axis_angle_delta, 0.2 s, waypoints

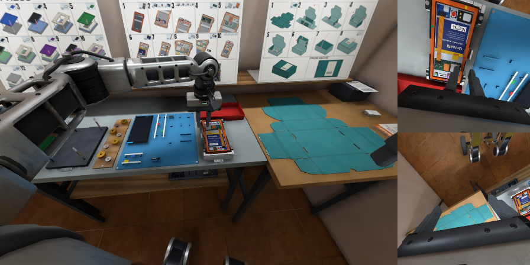R 295 -260 246, 0 0 -100, 0 100 0, 110. L 509 108 56, 0 0 -100, -34 94 0, 23. Base. Head 15 45. Camera 119 21 407, 68 18 -71, 26 -97 0

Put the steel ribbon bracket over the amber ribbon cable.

right position: 0.0 0.0 0.0
left position: 3.3 9.3 0.0; rotation: -0.38 -0.92 0.09 0.6
base: 0.0 0.0 0.0
